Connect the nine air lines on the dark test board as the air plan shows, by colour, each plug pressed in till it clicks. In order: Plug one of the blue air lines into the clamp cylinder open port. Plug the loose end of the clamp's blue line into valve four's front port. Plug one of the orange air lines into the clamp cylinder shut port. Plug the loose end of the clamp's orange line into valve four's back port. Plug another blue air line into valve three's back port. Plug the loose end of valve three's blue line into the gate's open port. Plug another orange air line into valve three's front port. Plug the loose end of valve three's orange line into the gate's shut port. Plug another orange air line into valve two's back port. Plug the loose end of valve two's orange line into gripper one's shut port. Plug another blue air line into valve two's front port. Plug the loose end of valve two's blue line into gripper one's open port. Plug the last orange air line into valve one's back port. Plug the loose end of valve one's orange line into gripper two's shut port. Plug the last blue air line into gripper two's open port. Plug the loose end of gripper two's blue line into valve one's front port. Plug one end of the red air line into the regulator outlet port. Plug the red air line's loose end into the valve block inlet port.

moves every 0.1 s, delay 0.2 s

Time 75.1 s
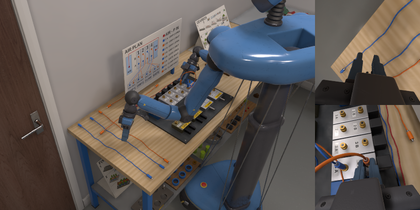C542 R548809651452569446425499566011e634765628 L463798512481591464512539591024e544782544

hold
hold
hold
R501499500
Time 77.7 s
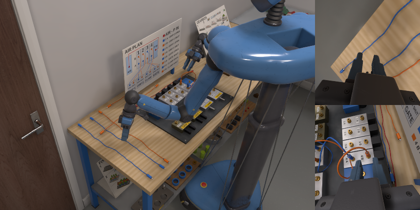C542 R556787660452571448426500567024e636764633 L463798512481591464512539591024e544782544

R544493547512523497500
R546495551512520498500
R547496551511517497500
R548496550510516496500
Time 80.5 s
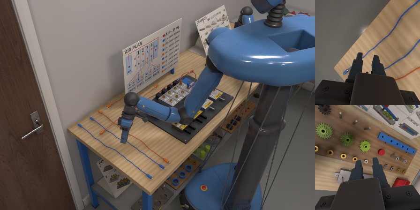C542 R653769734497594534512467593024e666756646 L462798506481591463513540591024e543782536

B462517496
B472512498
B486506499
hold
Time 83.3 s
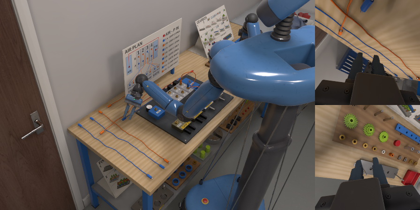C542 R654768708498594535513466593024e666756621 L463804561462572441592525471024e544779544

L502503538490517494500
L502507530491514495500
L500512519495509497500
L499514508498505498500
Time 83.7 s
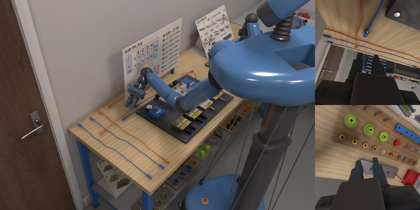C542 R654768708498594535513466593024e666756621 L464805581453566441581506442024e543774555

L499509502499502499500
hold
hold
L500500500
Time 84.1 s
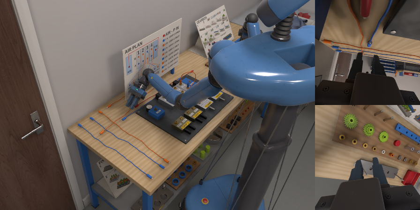C542 R654768708498594535513466593024e666756621 L464810587450564442575500434024e543773558

hold
L499501498500500500494
L495504492
L490508486
L488510483501500500500
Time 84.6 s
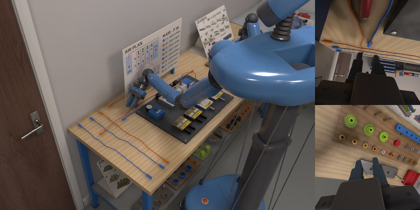C542 R654768708498594535513466593024e666756621 L464810586450564442575500434024e543773558

L487511482
L488513483
L490515485
L493515490
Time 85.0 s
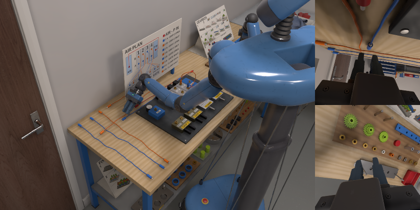C542 R654767708498594535513466593024e666756621 L458815579450565442575500434018e542774554

L495515493
L497511496
L499506499
L500503500
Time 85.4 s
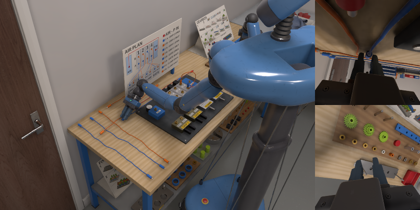C542 R654768708498594535513466593024e666756621 L455821575450564442575500434018e541774552

hold
hold
L500503500500500499482
hold
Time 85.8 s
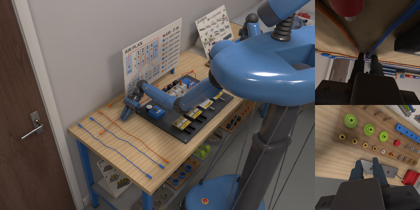C542 R654767708498594535513466593024e666756621 L455822575449564442575500434018e540774552

hold
hold
hold
hold
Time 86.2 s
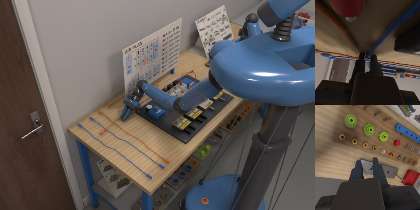C542 R654768708498594535513466593024e666756621 L455822575450564442575500434012e540774552

hold
hold
L500489497
L500475491
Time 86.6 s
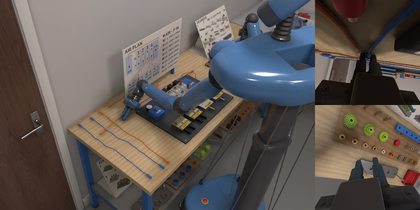C542 R654768708498594535513466593024e666756621 L455822575450564442575500434012e540774552

L499467478
L498467463500499501500
L496473449499499502500
L494479439498498502500
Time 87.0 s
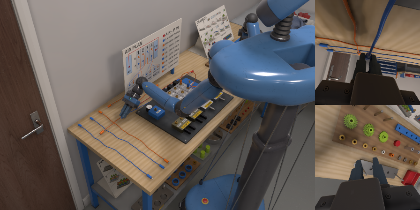C542 R654768708498594535513466593024e666756621 L455813570450565443575500434012e542777549

L493481437498498501500
L491479438498498501500
L490475440498497501500
L490470442497496501500
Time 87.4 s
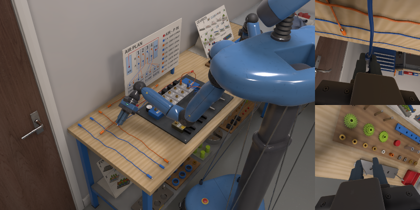C542 R654767708498594535513466593024e666756621 L452802542450563441577501436012e547782537

L489465445497496501500
L487462447498495501500
L486461448498494501500
L485461450498493500500
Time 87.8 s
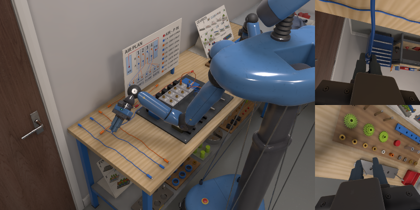C542 R654768708498594535513466593024e666756621 L447788517453561436580500440012e545783529

L485461450499492500500
L485461449500490500500
L485463449501488500500
L485465449502485499500
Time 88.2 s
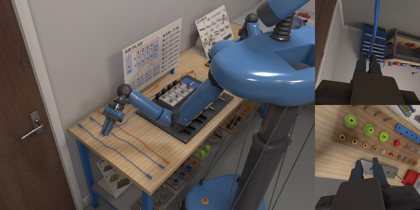C542 R654768708498594535513466593024e666756621 L440771495460560431586499450012e533778525

L486468451502484499500
L487471455502483500500
L489475460503482500500
L494480469503484501500
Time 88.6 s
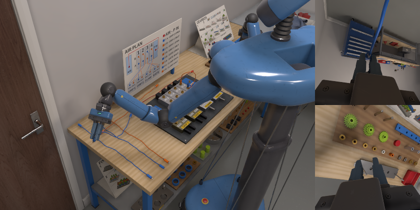C542 R654767708498594535513466593024e666756621 L433757473478562425596499471012e515766518

L504494498505492507500
L513507528507500514500
L520513548508505517500
L523513557510507518500
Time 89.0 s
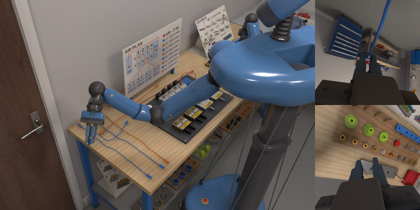C542 R654767708498594535513466593024e666756621 L432752466486567427599507488011e505756513

L524512561511507517500
L524510561512507516500
L523508561514508514500
L523506563515508513500
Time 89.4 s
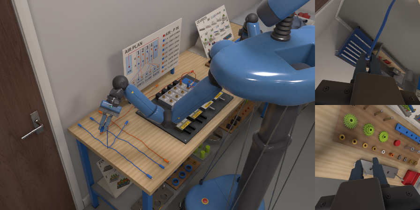C542 R654768708498594535513466593024e666756621 L442757491461570440592536482011e520770521

L524505564515508511500
L524504564515509509500
L524504565516509508500
L525504565517509506500
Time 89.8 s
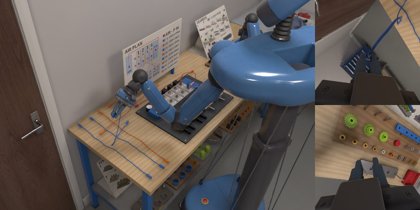C542 R654767708498594535513466593024e666756621 L453759518442571461581556482011e534778527

L526504565517509504500
L527504564517509502500
L528505563516509500500
L530505564516509499500
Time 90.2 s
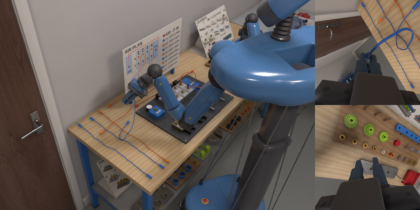C542 R654768708498594535513466593024e666756621 L464761546432572487574566487011e545782532

L532505563516508497500
L534505562516508495500
L536506560515508494500
L538507558514508493500
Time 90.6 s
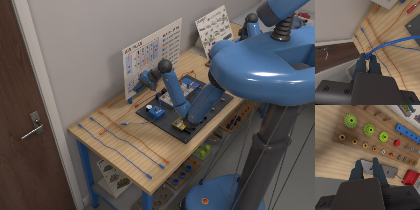C542 R654768708498594535513466593024e666756621 L478763573434574512574567494011e552784535

L541507556513507491500
L544507555513507489500
L547507553512507488500
L549507550511506487500
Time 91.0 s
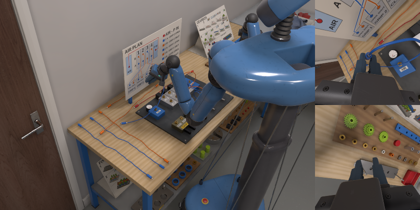C542 R654767708498594535513466593024e666756621 L495766598445577533581558499011e557784539

L552506548511505485500
L554506546511504483500
L555508545511503479500
L552512543511501476500
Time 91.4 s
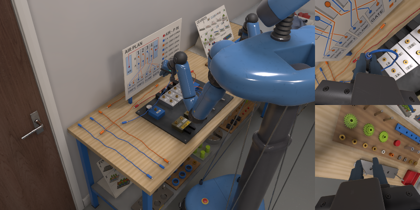C542 R654768708498594535513466593024e666756621 L517769619464579549591541501011e561784544

L536526536510499477500
L519540527508497480500
L508545515505498487500
L503544505503499494500
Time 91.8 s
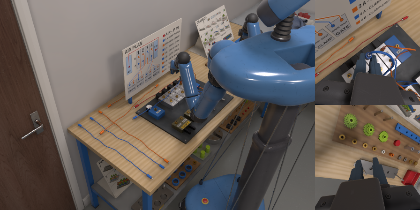C542 R654768708498594535513466593024e666756621 L535778636490579561599509505011e564784545

L501539500
L501534499
L501527499
L501520499
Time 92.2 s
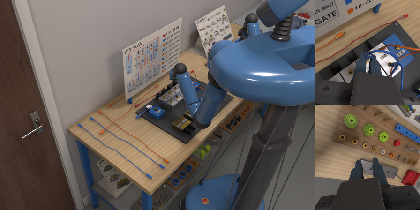C542 R654767708498594535513466593024e666756621 L537796638496577563600500507011e567786536

L500511499
L500504499
hold
hold
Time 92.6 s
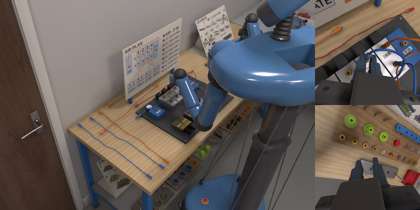C542 R654768708498594535513466593024e666756621 L537803638496577563600500507011e569787532

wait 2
L502503499
L503507499499500500500
L502508499
L501508499
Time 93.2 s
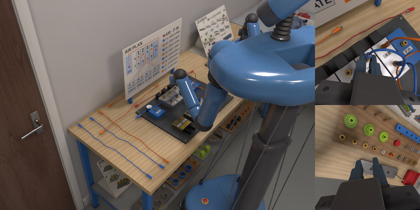C542 R654768708498594535513466593024e666756621 L537804638496577563600500507011e569787532

L500508499
L500506500
L500505499
hold
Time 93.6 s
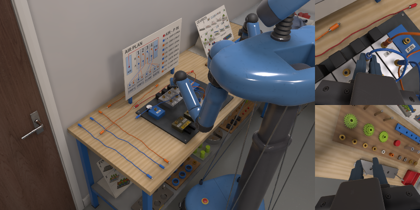C542 R654768708498594535513466593024e666756621 L538807638496578563600500507012e569787531

hold
hold
L500507499
L500511499
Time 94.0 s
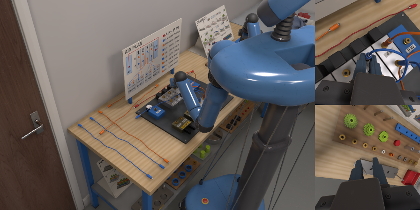C542 R654767708498594535513466593024e666756621 L538808638496577563600500507011e570787530

L500514499
L500516499
hold
hold
